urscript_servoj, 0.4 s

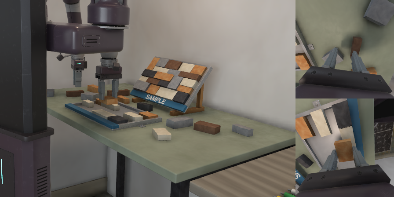R joints -40 61 6 123 2 -10 -31, 278 -5 95, 0 -1 -100, -94 35 0, 48. L joints 23 60 28 72 1 21 -57, 454 353 73, 0 -1 -100, 55 83 -1, 45. Torso joints 902. Base. Camera -817 -956 413, 80 55 -22, 58 -82 5
servoj([-0.7025, 1.0648, 0.1104, 2.1470, 0.0377, -0.1757, -0.5480]) # right
rq_move(124) # right
servoj([0.3968, 1.0407, 0.4832, 1.2509, 0.0184, 0.3733, -1.0018]) # left
rq_move(132) # left
set_torso([0.902])
set_base([0.000, 0.000, 0.0000])

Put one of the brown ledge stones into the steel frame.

servoj([-0.8570, 1.1649, 0.0450, 1.9163, 0.0293, 0.0135, -0.4555]) # right
rq_move(159) # right
servoj([0.4483, 1.1808, 0.3995, 1.0887, -0.0070, 0.4742, -0.9433]) # left
set_base([0.000, 0.000, -0.0001])
